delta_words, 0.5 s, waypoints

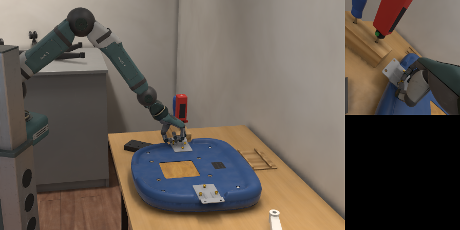R 24 715 1641, -1 100 0, 98 1 21, 1, tips 17 34 106, 18 57 108, 7 43 71. Base. Camera 787, 1 34 94, 100 -3 0

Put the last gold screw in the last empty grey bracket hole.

R left 1 down 5 away 1 tipaway 0 close 1t500500500i500500500m500500500 B500500500
